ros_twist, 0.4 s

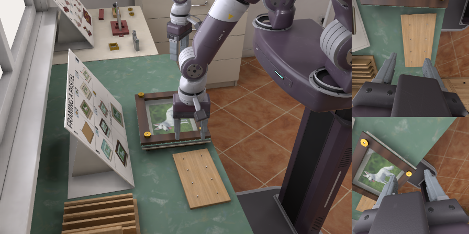R 362 -283 200, 1 0 -100, -68 -73 -1, 60. L 423 128 168, 0 -1 -100, -98 20 0, 60. Base. Camera 620 822 792, -17 -77 -62, -98 21 1

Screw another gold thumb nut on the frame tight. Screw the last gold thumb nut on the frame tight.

right_twist: {linear: {x: -0.002, y: -0.001, z: 0.000}, angular: {x: 0.00, y: 0.00, z: 0.01}}
right_gripper: {position: 0.060}
left_twist: {linear: {x: -0.094, y: 0.106, z: 0.057}, angular: {x: 0.00, y: -0.02, z: 0.88}}
left_gripper: {position: 0.060}
cmd_vel: {linear: {x: 0.000, y: 0.000}, angular: {z: 0.000}}
